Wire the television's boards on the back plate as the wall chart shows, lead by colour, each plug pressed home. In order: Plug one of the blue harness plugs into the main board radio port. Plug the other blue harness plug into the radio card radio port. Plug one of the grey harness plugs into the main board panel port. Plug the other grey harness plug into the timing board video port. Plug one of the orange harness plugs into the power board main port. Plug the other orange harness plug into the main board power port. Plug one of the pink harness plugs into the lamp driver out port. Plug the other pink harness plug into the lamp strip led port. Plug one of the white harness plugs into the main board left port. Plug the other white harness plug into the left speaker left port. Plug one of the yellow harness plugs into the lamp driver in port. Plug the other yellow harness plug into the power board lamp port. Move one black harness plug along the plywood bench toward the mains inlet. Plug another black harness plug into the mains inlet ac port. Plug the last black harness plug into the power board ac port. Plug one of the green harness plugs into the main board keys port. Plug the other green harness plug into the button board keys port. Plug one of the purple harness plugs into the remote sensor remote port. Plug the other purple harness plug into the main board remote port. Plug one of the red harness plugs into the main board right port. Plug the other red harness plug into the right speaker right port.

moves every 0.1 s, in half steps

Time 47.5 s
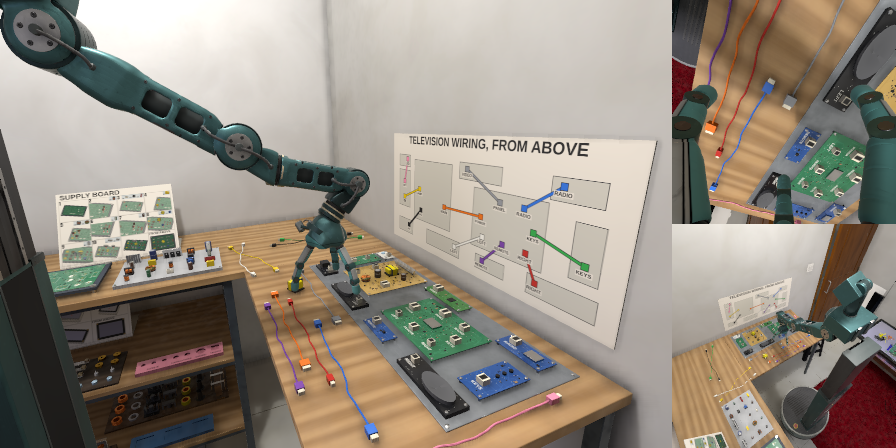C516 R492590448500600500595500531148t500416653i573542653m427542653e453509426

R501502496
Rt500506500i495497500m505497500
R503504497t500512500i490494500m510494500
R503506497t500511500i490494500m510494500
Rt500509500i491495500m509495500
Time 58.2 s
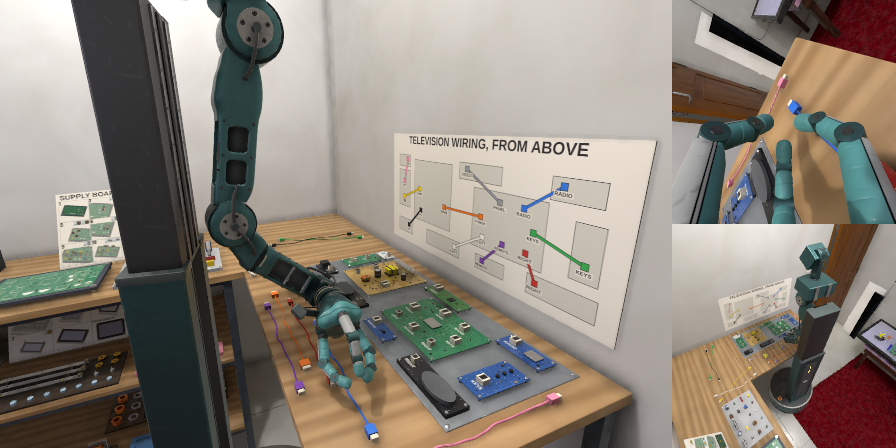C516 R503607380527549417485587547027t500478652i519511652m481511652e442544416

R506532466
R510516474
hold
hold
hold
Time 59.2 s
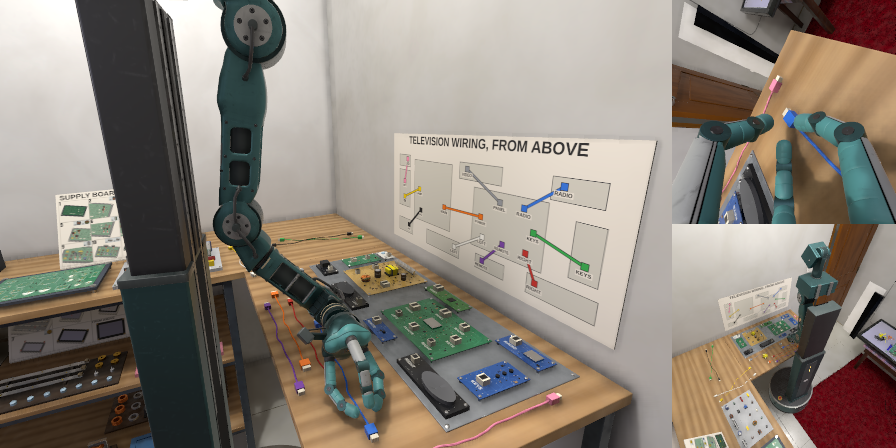C516 R507613372526554420484584551027t500478652i519511652m481511652e443545421

R497508484502502501500
R498506489
hold
hold
hold
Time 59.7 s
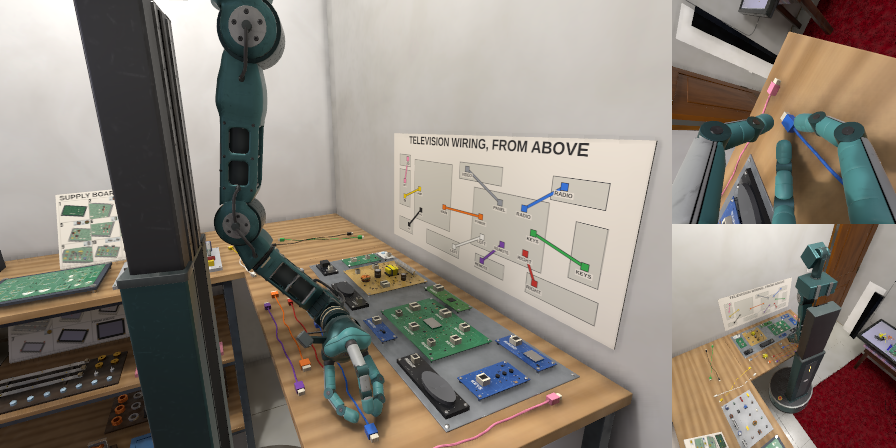C516 R506613370525554420484584552027t500478652i519511652m481511652e444545423

R504510484502500501500
R507518475
R505518474
R502512482
R500506489
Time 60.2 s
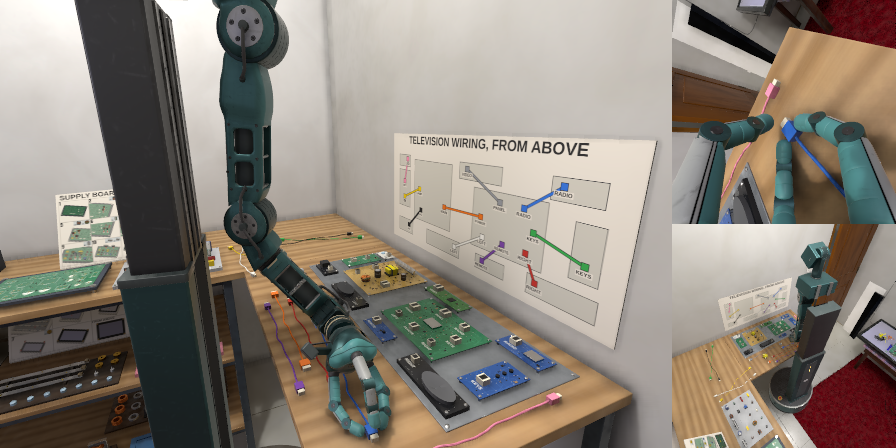C516 R508616366525555420484584552027t500478652i519511652m482511652e448545424

hold
hold
Rt500502500i498499500m502499500
Rt500505500i496498500m504498500
hold
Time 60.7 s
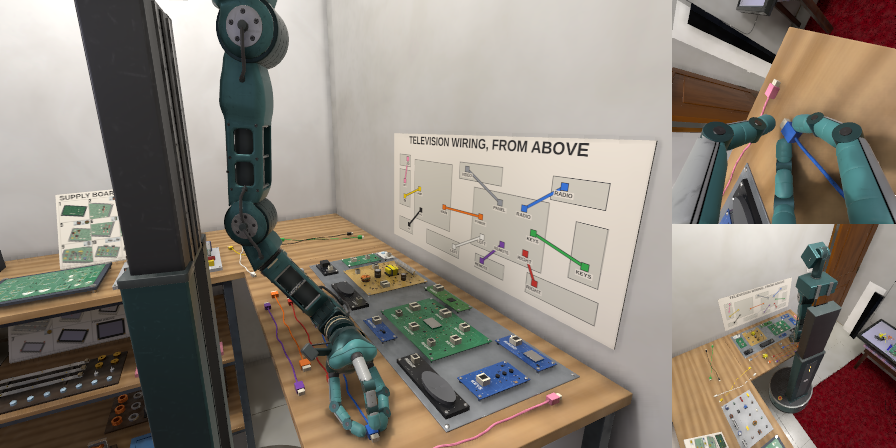C516 R508617366525555420484584552021t500481652i516509652m484509652e449545424

R497502497t500505500i496498500m504498500
Rt500505500i501500500m499500500
Rt500505500
Rt500505500
Rt500505500
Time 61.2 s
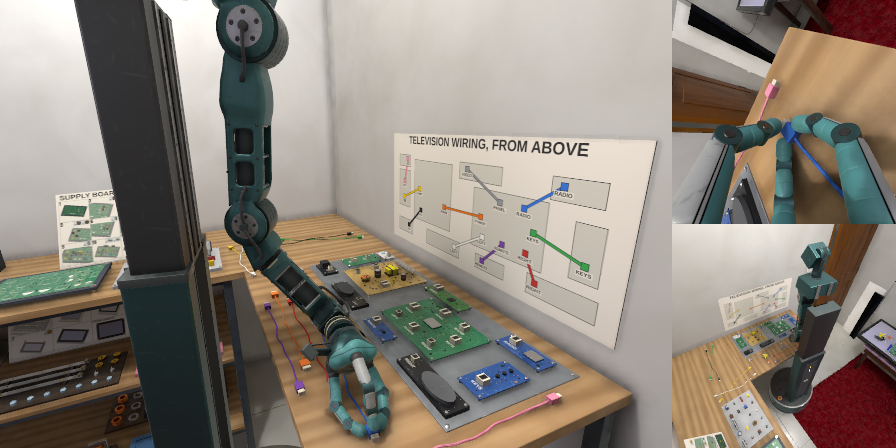C516 R508617366525555420484584552016t500489652i516509652m484509652e449545424

Rt500505500
Rt500505500
Rt500501500i499500500m501500500
Rt500506496i490494495m510494495
Rt500515490i479488487m521488487
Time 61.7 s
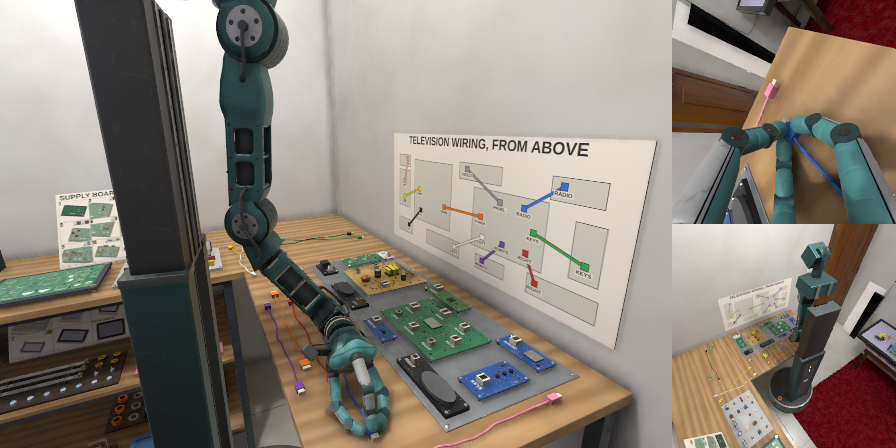C516 R508617366525555420484584552008t500496650i514508651m486508651e449545424

Rt500523483i469482476m531482476
Ri468481474m532481474
Rt500517487
Rt500516488
Rt500515489i468482474
Ri468482474m532482474
Rt500494504
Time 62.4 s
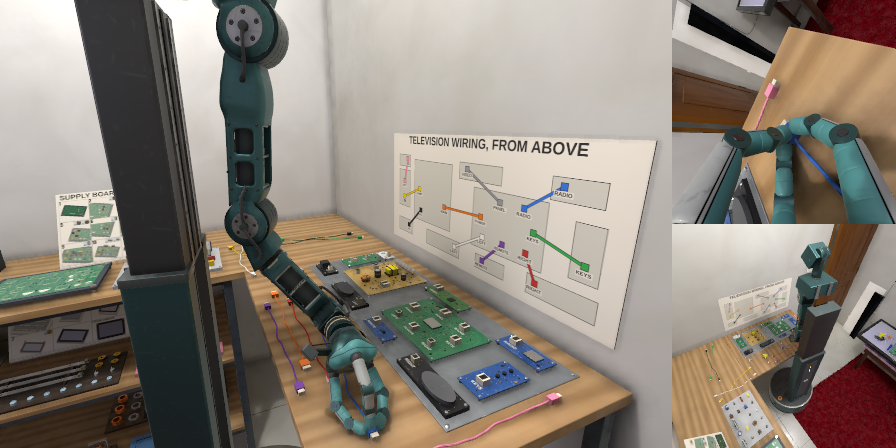C516 R508617366525555420484584552004t500501647i513508651m487508651e449545424

Rt500490506
Rt500486507
Rt500488505
Rt500499500
Rt500507496
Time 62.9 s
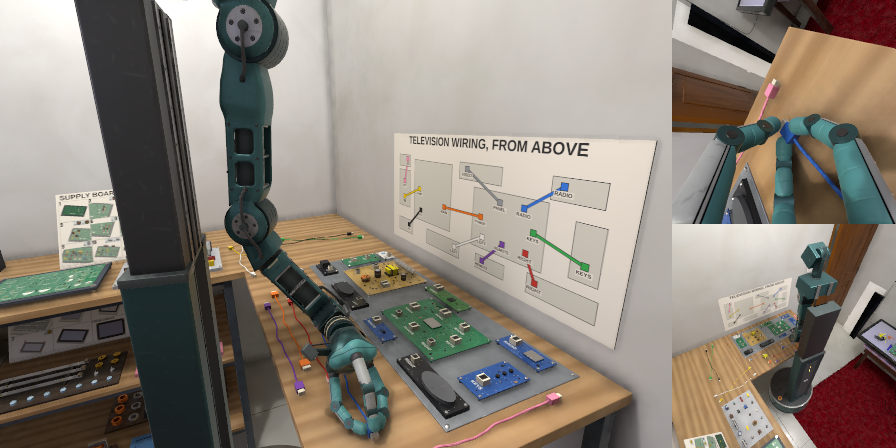C516 R508617366525555420484584552012t500488654i513508651m487508651e449545424

hold
hold
hold
hold
R497486497
R499470497
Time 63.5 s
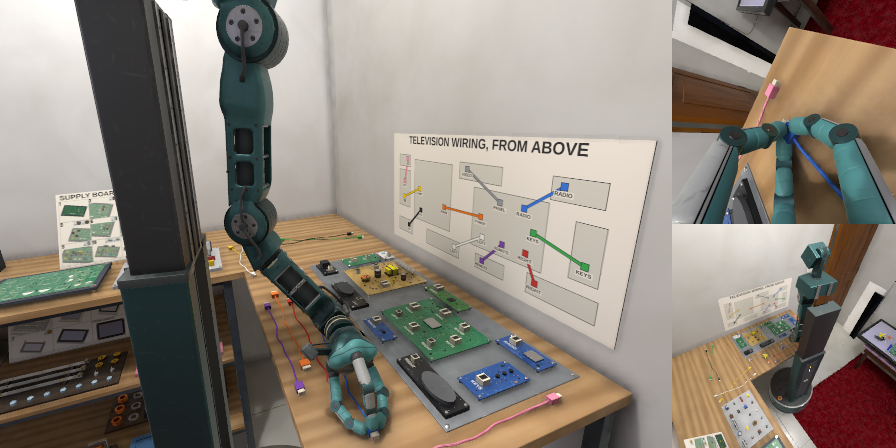C516 R508616366525555420484584552008t500494650i513508651m487508651e448545424

R505454498502500501500
R518446498506502502500
R549442499511506504500
R582446502521508508500
R605458504529506508500
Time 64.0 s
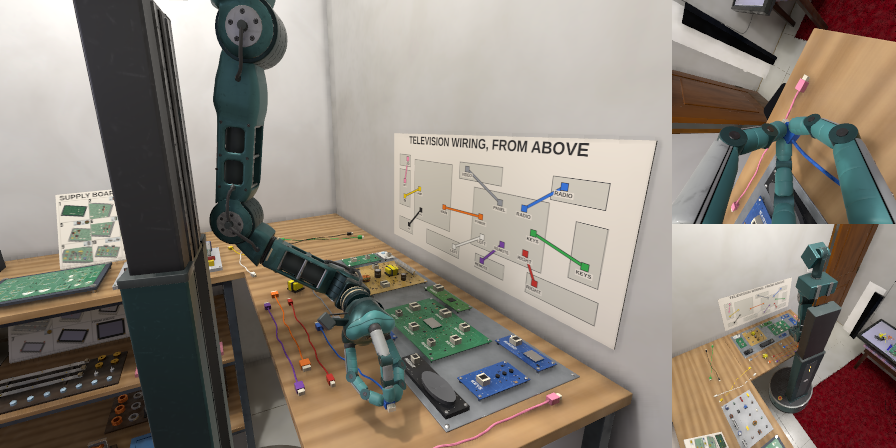C516 R518602367520562424484578560008t500494650i513508651m487508651e443545424

R612470507536504511500
R614482508540502513500
R613490512544500514500
R608496518550500514500
R606500530554498515500
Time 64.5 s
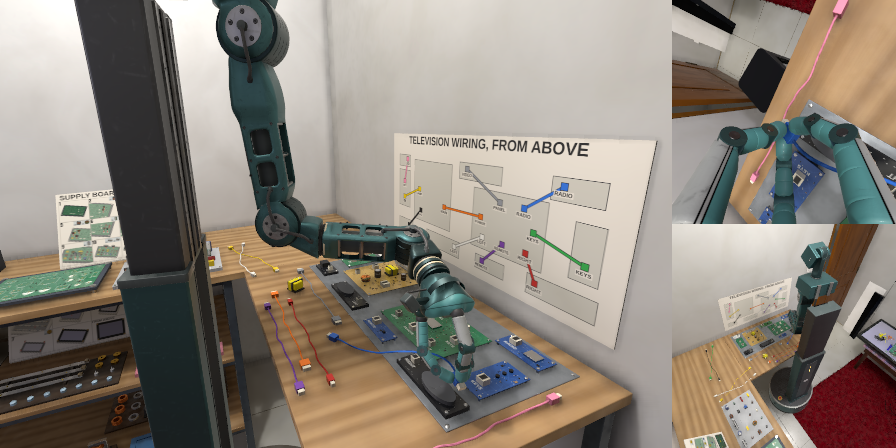C516 R547598372510587451478549584008t500494650i513508651m487508651e468545422

R595500548558496517500
R580500567561494518500
R555498588562494516500
R536494600560494516500
R522494608558494515500
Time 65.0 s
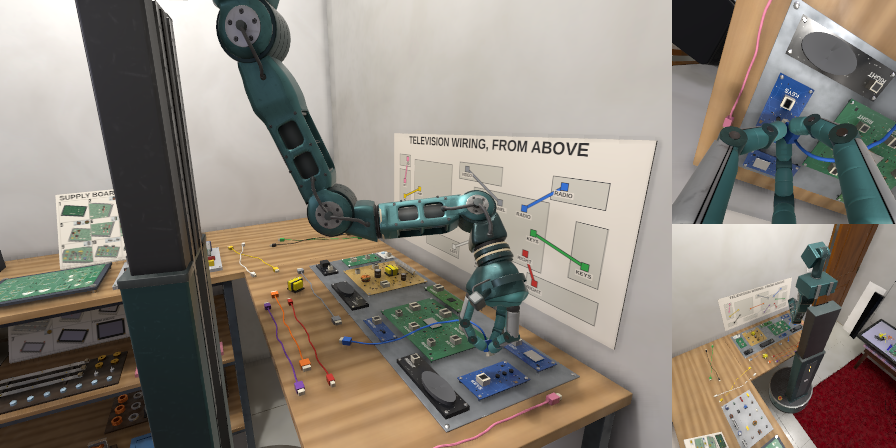C516 R566599392496600501470498595008t500494650i513508651m487508651e492539418

R515492610556494516500
R510494606552494515500
R508494601550494514500
R504496587543496511500
R502492569535498509500
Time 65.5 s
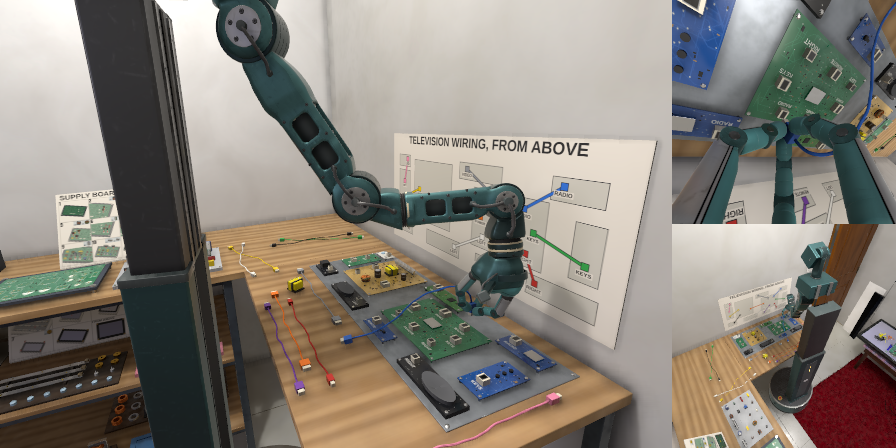C516 R570597420481588543468453582008t500494650i513508651m487508651e503533417

R504490548525500503500
R505488532515500499500
R507486515508500496500
hold
hold
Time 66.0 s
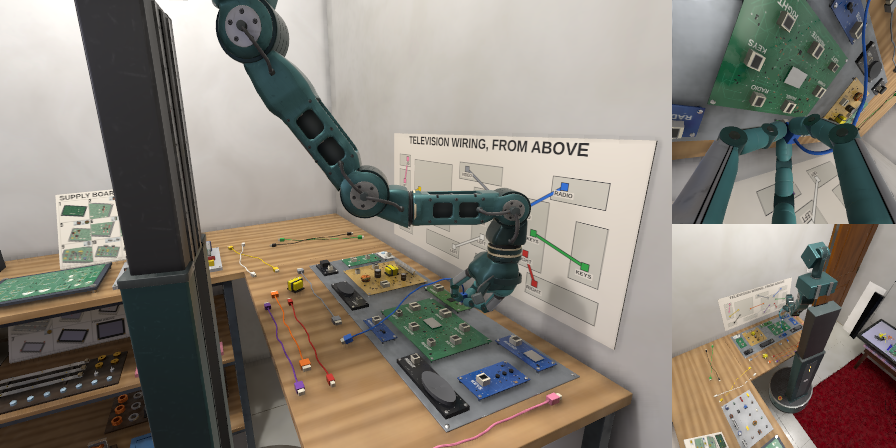C516 R569597428476580555471440575008t500494650i513508651m487508651e506531417

hold
R510488495
R510502495e547482500
R510518497e547502500
R507530498e547512500
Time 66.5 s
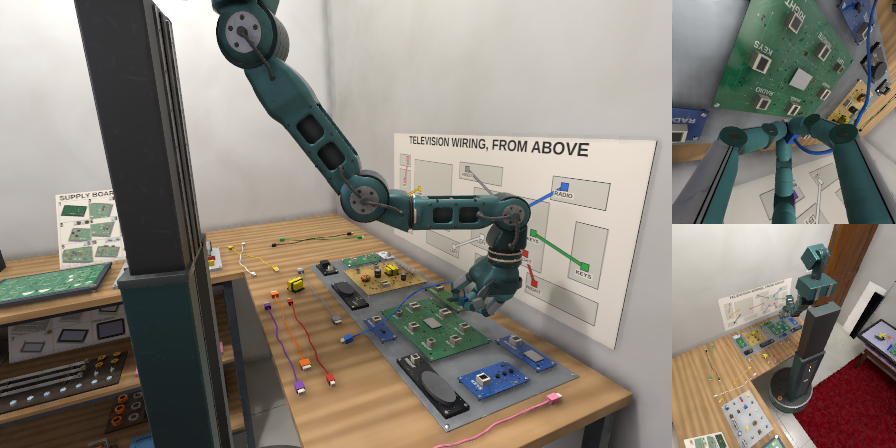C516 R569601428477581555471441575008t500494650i513508651m487508651e507534417

R507530498500500494500e547510500
R508518496e547498500
Re547480500
R508488496
hold
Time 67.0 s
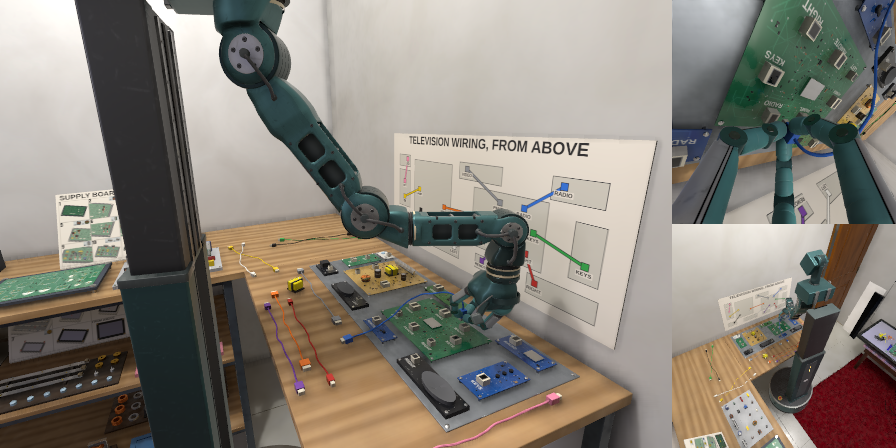C516 R569607428476580555471440575008t500494650i513508651m487508651e507541417

hold
hold
R510488497495502490500
R511490498491502488500
R511492498488502487500
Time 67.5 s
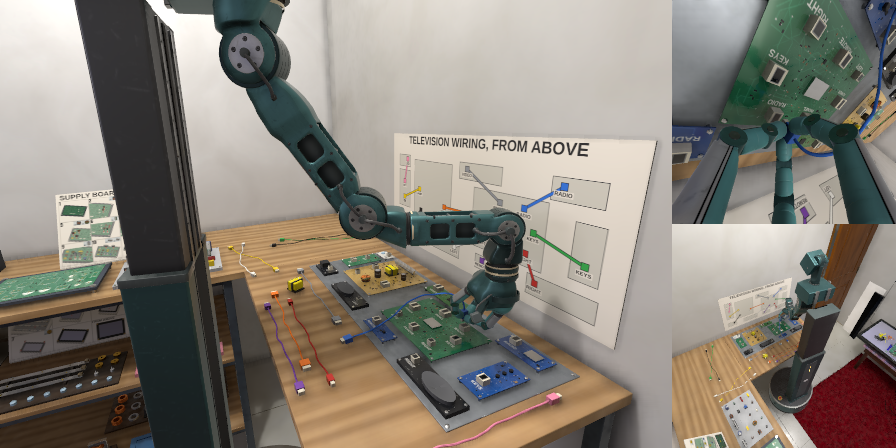C516 R570608428479583552470444577008t500494650i513508651m487508651e506542418

R511492498488502487500
R509494499
R507496498496502492500
hold
R503492497499500496500
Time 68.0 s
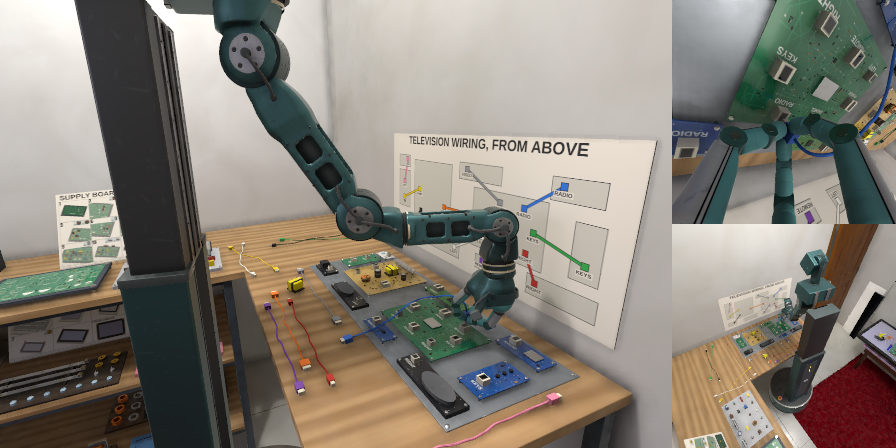C516 R571609428483586548469449580008t500494650i513508651m487508651e504543419

hold
hold
R501492496499502496500
R499492497497504497500
hold
R503490499499502496500
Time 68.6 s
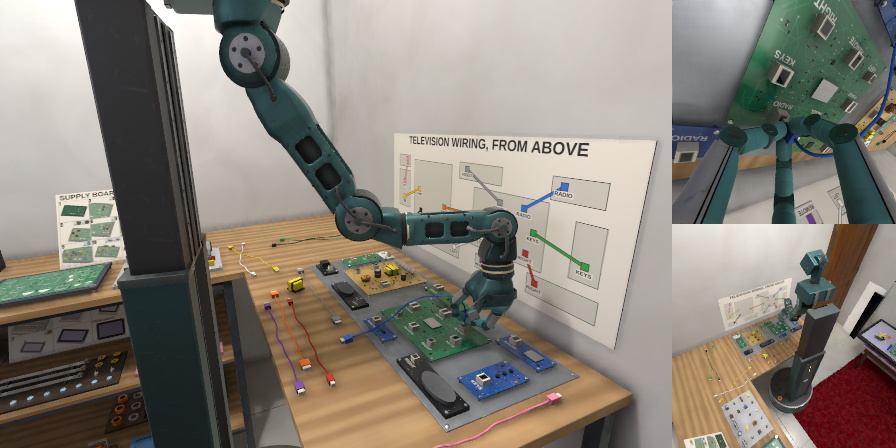C516 R570609428483586547470450581008t500494650i513508651m487508651e503543419

hold
R505490498
hold
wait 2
R503494497
hold
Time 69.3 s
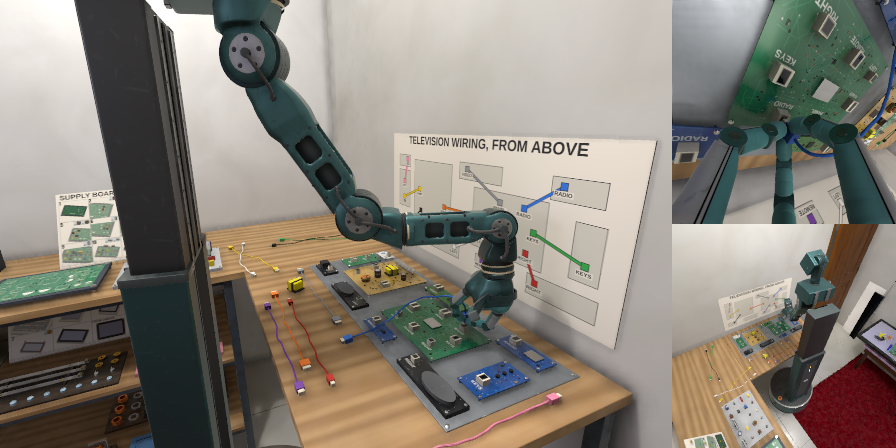C516 R571610428483586548471449581008t500494650i513508651m487508651e504543419

R503494497
R505496498
R504496499500500494500
hold
R503492497
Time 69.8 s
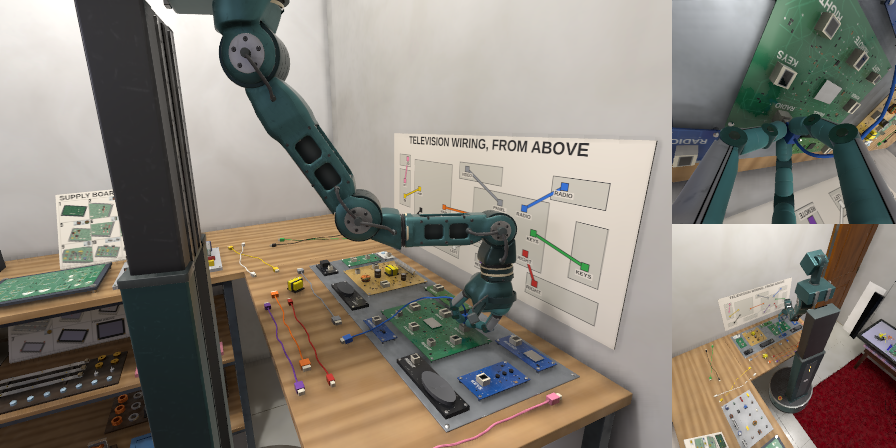C516 R571611428484586548470449581008t500494650i513508651m487508651e503543419

hold
hold
R505490498
R505490498498500495500
R504494499
R504498501496500494500
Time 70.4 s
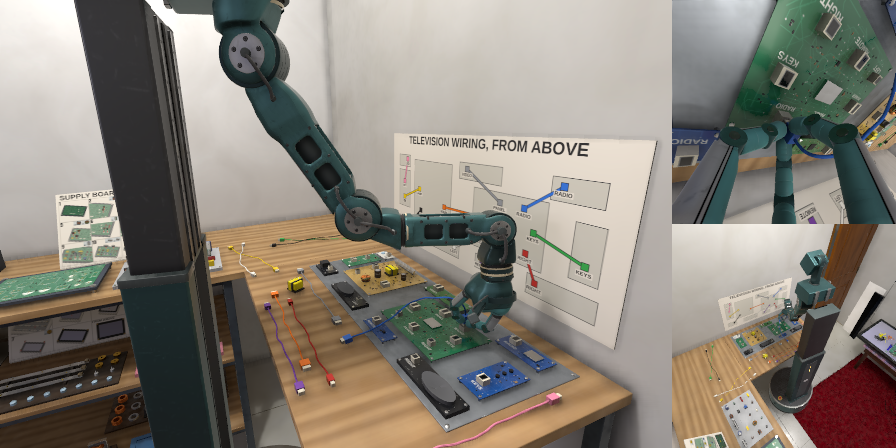C516 R571611428484586548470450581008t500494650i513508650m487508650e503543419

R504502501496500494500
R504504501494500493500
R506506502
R506506502496500494500
R506504502496500492500
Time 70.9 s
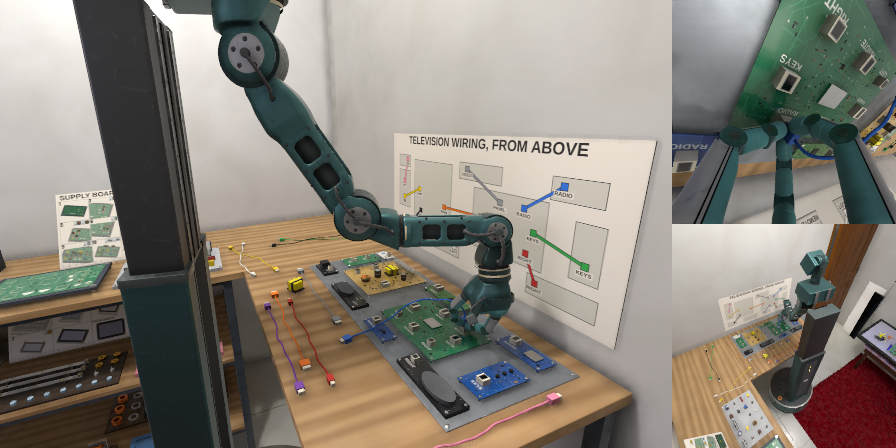C516 R570613428484588545470452583007t500495650i513508650m487508650e503543420

R506502502496500492500t500502499
Rt500504499
Rt500506499
Rt500506498
Rt500506498
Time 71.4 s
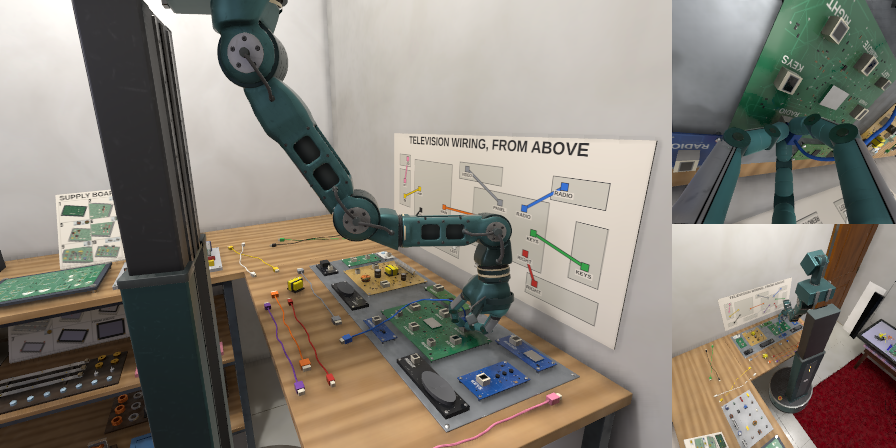C516 R570613428485589544469454583006t500497650i513508650m487508650e503543420

Rt500504498i472484479m528484479
R506498502t500502499i487493493m513493493
R506494500t500499500i500500501m500500501
R509490499t500498500i501500500m499500500
R509486499500500494500t500498500i501501500m499500500
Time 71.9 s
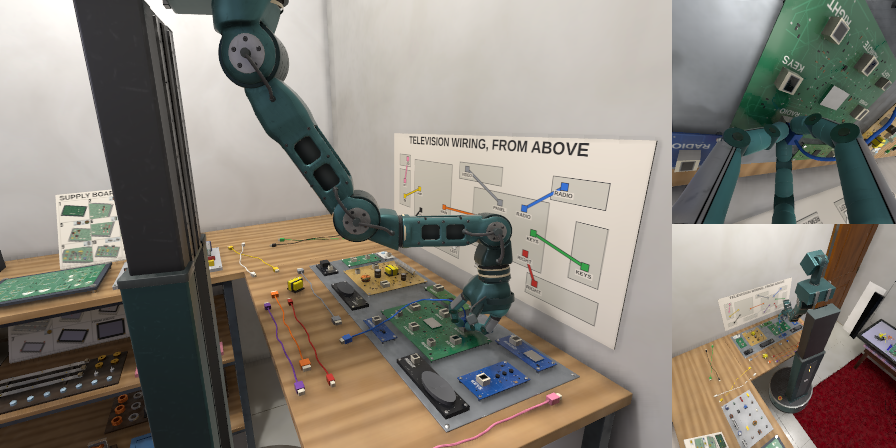C516 R571613428485589544469454583009t500496650i515509651m485509651e503544420

R507482498t500497500i501500499m499501499
R505482498t500495500i502501499m497502499
R504478495t500484501i508505500m491505501
R505472493t500484502i510506501m493504502
R505462487i507504502
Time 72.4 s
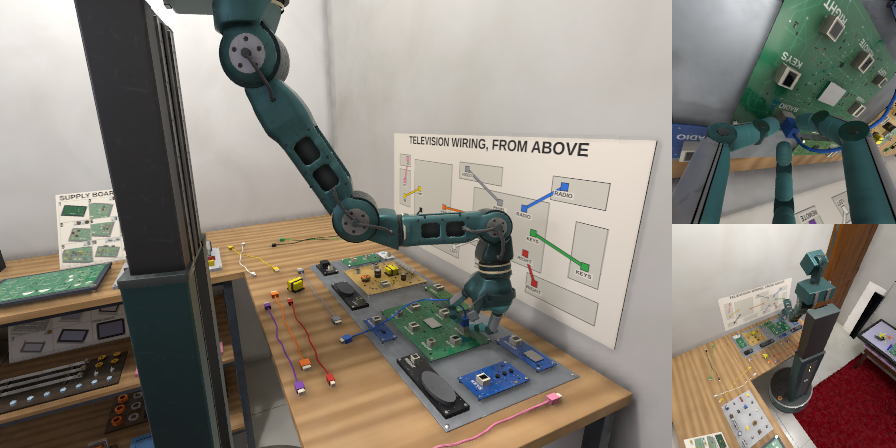C516 R571610427486589544469454583029t500482652i523513651m479512651e502544420

R506452483501500498500t500495501i501501501m500500501
R506440477i497498500m502499500
R508428473i496498500m502499500
R508426471499500497500i496498500
R509432476
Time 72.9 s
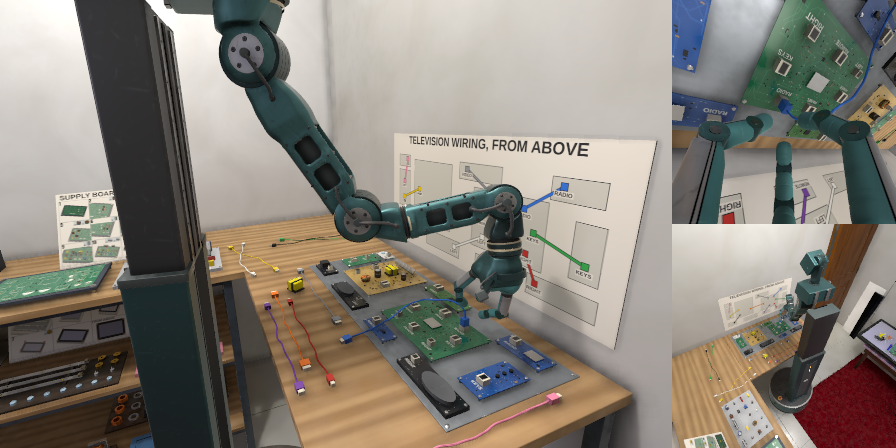C516 R573596422486589544469454583032t500477653i522513652m479512652e504543418

R500440483496494499500
R486448493494488500500
R463460508487474502500
R442472519477460504500
R428482527472450507500
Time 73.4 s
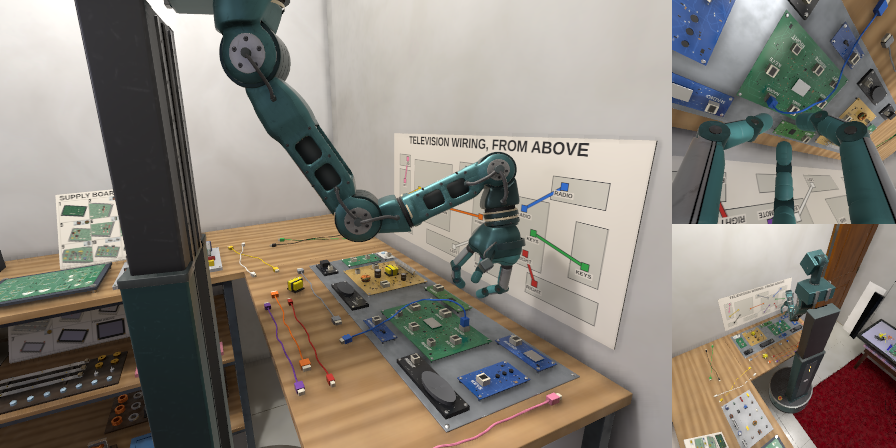C516 R567584421479592532455462581031t500477653i521512652m480512652e502544420

R423486529470446506500
R421490531470444506500
R419494528470446506500
R419498528469446508500
R417502529469446510500
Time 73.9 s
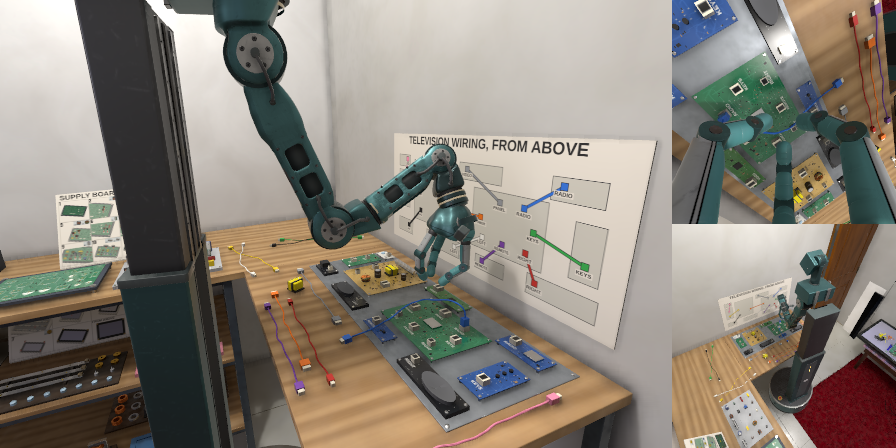C516 R547581428469595492422479558030t500477653i521512652m480512652e487551429

R414510530470448512500
R412520532469450516500
R414542532468458524500
R417566534466470530500
R429586531468488535500
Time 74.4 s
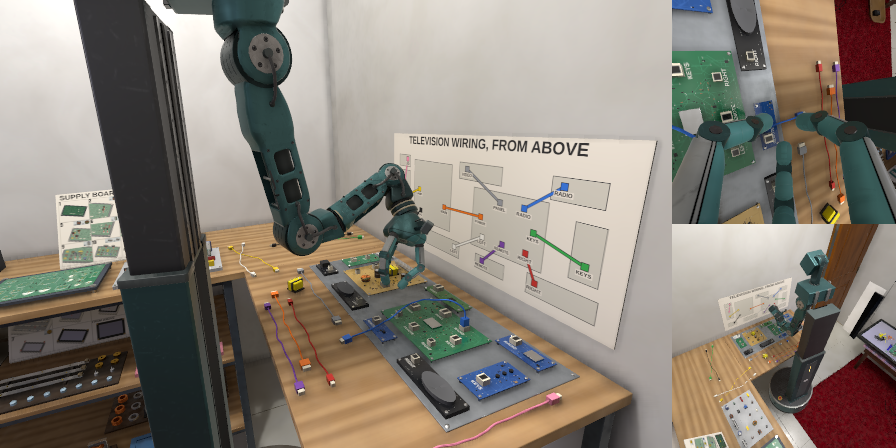C516 R526588435464580452408476530030t500477653i521512652m480512652e471555431

R440594529471504538500
R452584521474514535500
R460566511479516528500
R467544498489512517500
R471528485498506506500
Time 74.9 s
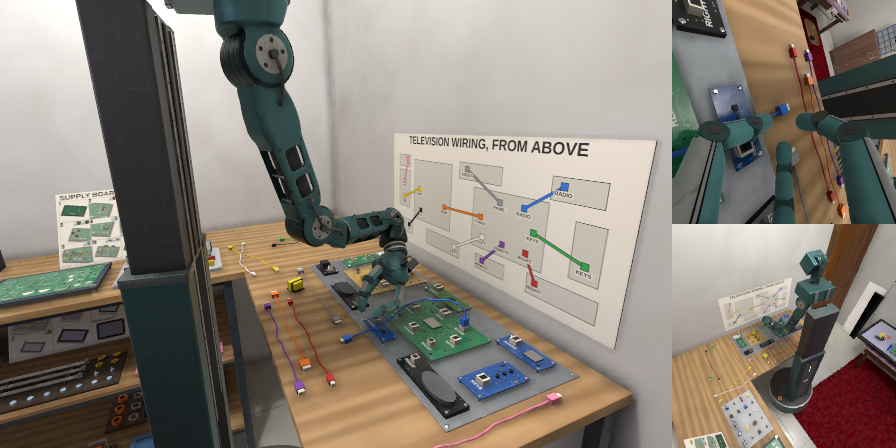C516 R514606439441555441419460543030t500477653i521512652m480512652e477552439

R478516484
R487506489
hold
hold
hold
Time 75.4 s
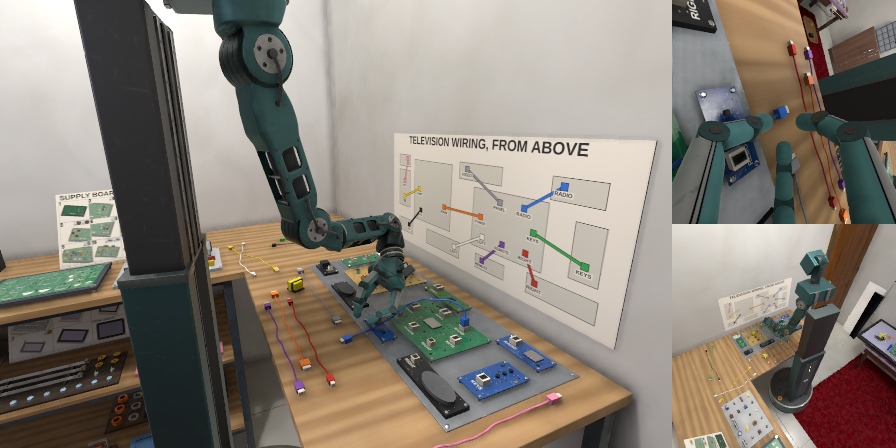C516 R511608437441556442420460544030t500477653i521512652m480512652e475553437

hold
R494500498
R492500499
hold
R496500501
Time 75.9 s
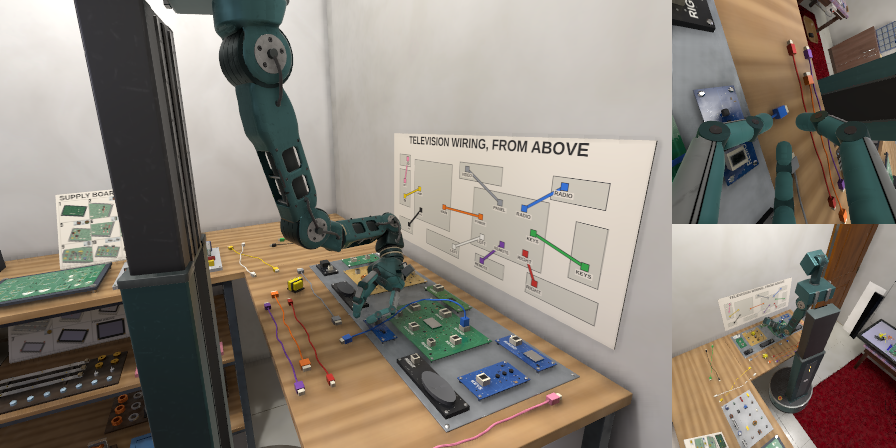C516 R511608437441556442420460544030t500477653i521512652m480512652e475553437

hold
hold
R490508488
R481518476
R470526466499500502500
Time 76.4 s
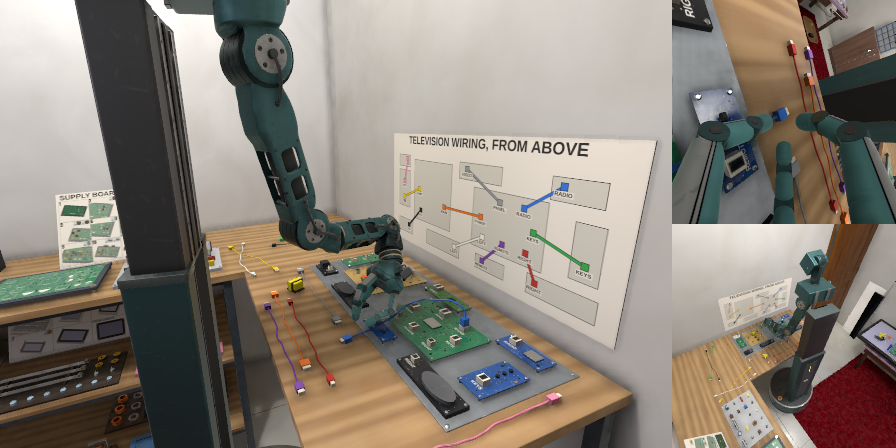C516 R509610435441555442420460544030t500477653i521512652m480512652e474554435

R466528464
R464526470
R469524480500500500500
R474518488
R481512493
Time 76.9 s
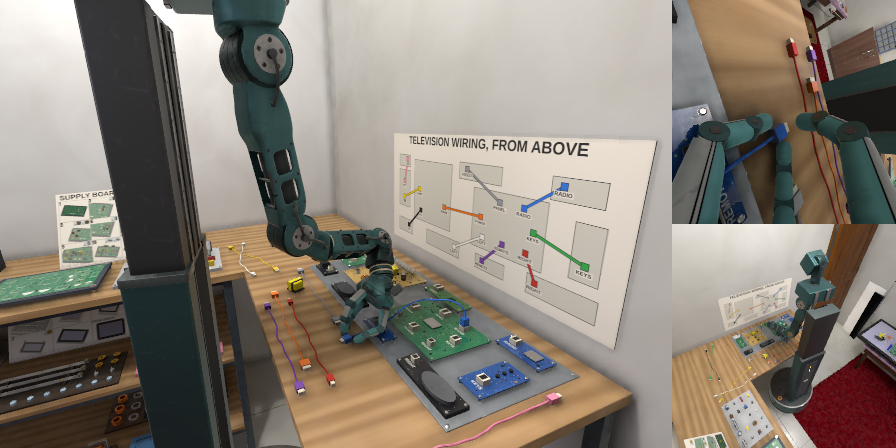C516 R502616429440554442420459544030t500477653i521512652m480512652e468555431

hold
R494504498t500499500
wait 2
Rt500504501i496498500m503498501
hold
R494502498t500504500i496498500
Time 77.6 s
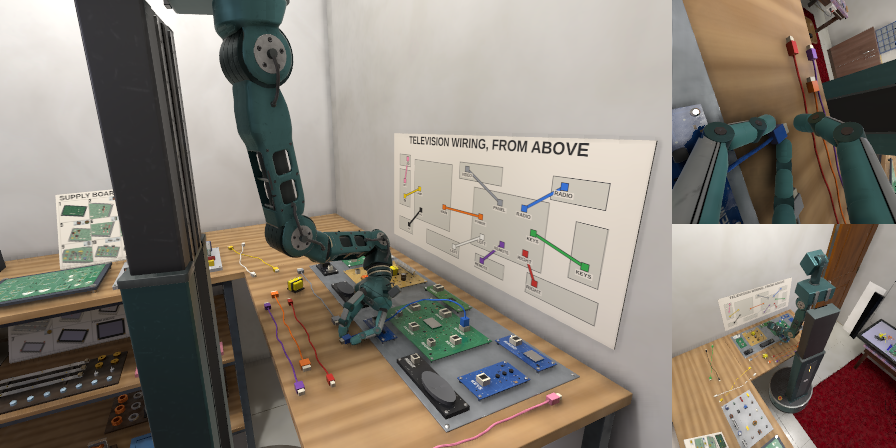C516 R502616429440555442420459544023t500481653i518510652m483510652e468555430

Rt500505500i496498500m504498500
Rt500501500i496498500m501500500
Ri496498500
Ri496498500
Ri496498500
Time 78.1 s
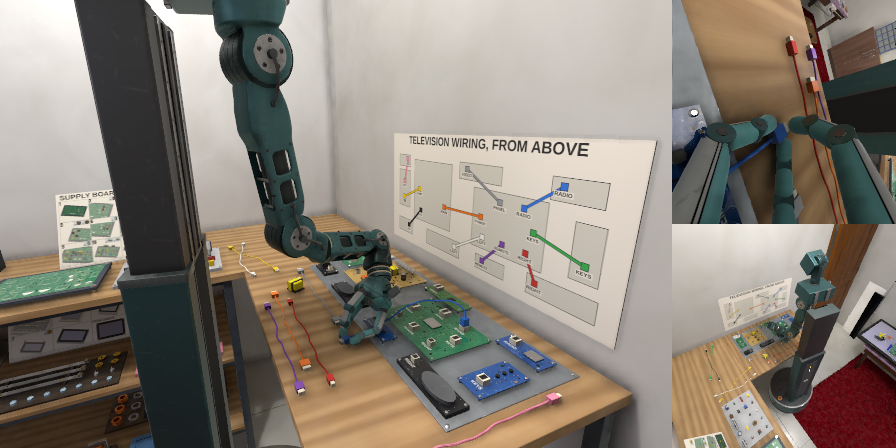C516 R501616429440555442420459544018t500482653i512507653m483510653e467555430

Ri496497500
Ri496497500
Ri495497500
Ri495497500
Rt500502499i499499499m502499499
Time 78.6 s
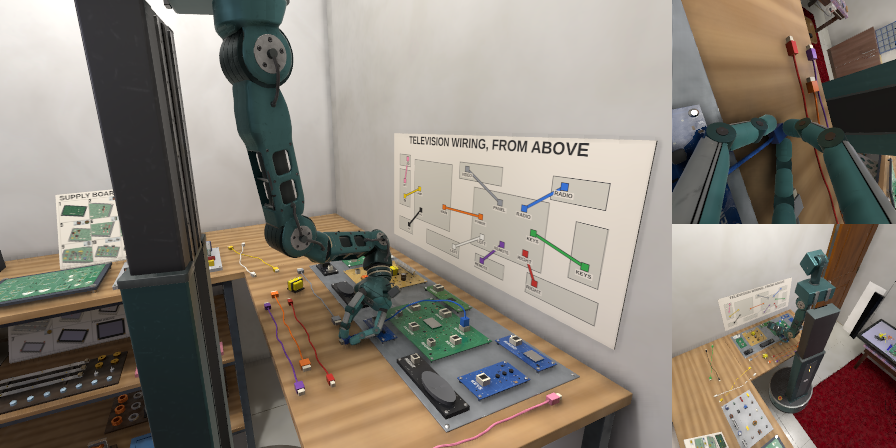C516 R501616429440555442420459544013t500482653i506503653m483510653e467555430

Rt500512494i488493491m514492492
Rt500518491i481489485m522487487
Rm521488487
Rt500519490i484491487m524486484
Ri484491487m525485483
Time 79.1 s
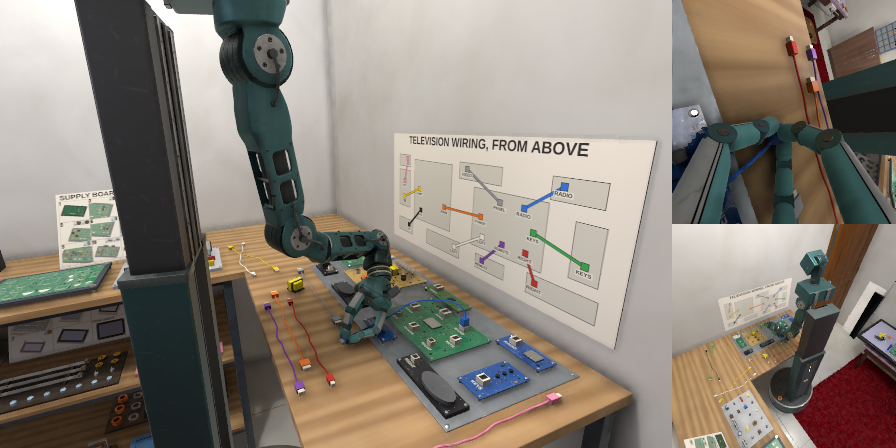C516 R501616429440555442420459544005t500485651i501500648m486508652e467555430

hold
hold
Ri503502500
Ri505503500
Ri506503500
hold
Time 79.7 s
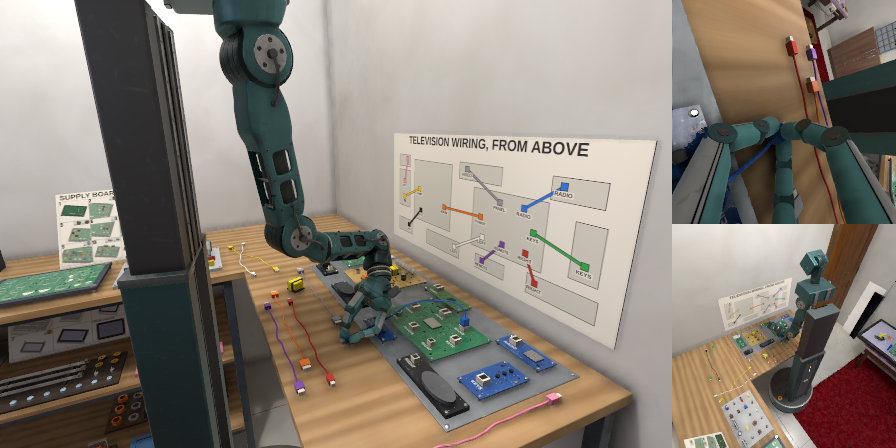C516 R501616429440555442420459544009t500485651i505503648m486508652e467555430

Ri499500500
Rt500519489i497498500
hold
hold
hold
R496488499
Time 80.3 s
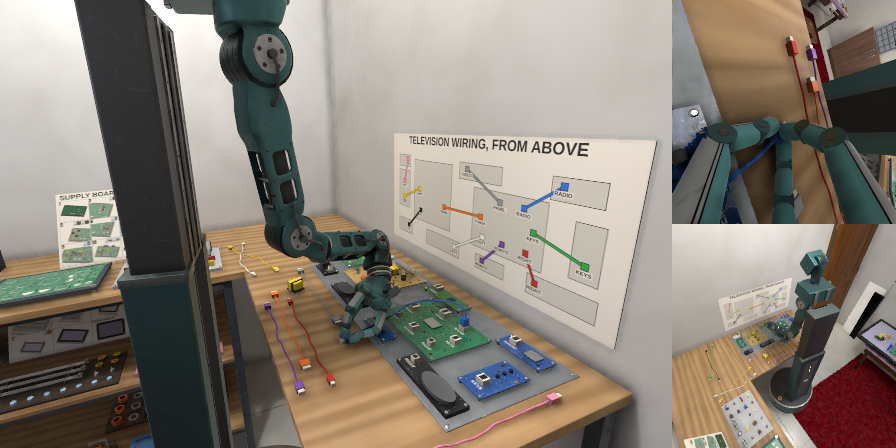C516 R501616429440555442420459544007t500485651i503502648m486508652e467555430

R496472499
R499456497503504497500
R501448496510508491500
R507452492520518480500
R514458486529528468500
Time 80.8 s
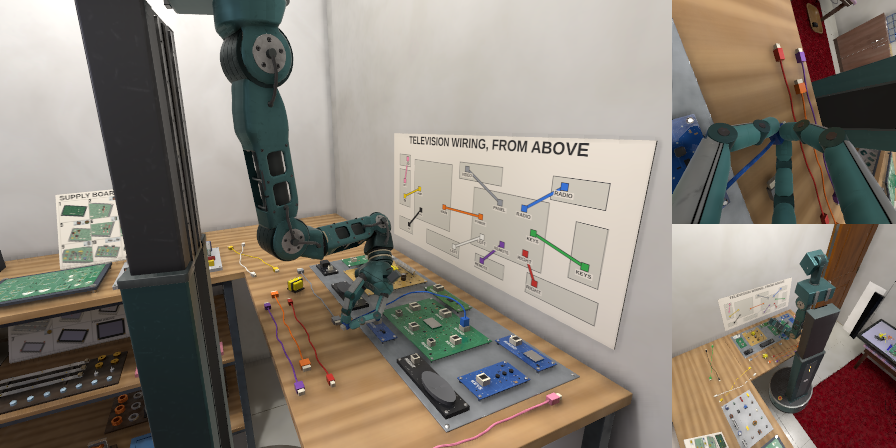C516 R503606428441563450420461546007t500485651i503502648m486508652e463556426

R517460483533536463500
R519458483533540463500
R520460486532542465500
R521462489532544465500
R523466489531548467500
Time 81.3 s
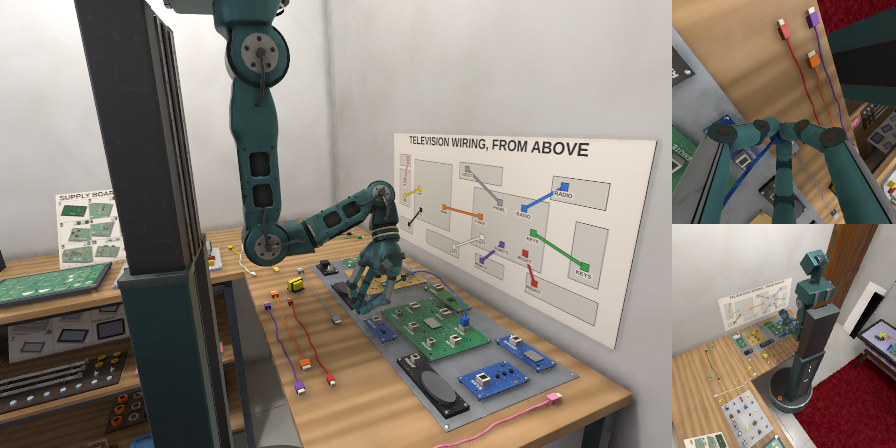C516 R509596426456590493429470563007t500485651i503502648m486508652e454556422

R525470490530550471500
R525474490529552474500
R525480490527554478500
R527486491528556481500
R529490491528556482500
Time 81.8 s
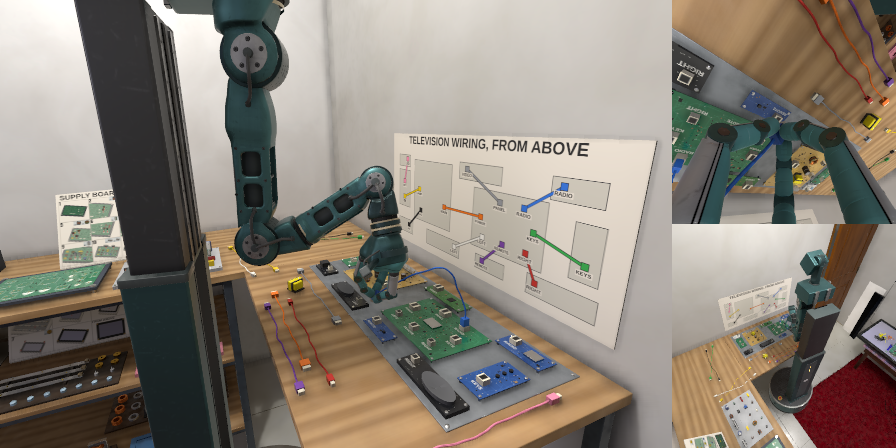C516 R517589426484593532457464583007t500485651i503502648m486508652e453556423

R531492492527556484500
R530494494528556487500
R530496494529558489500
R530498494529558491500
R532500495527558495500
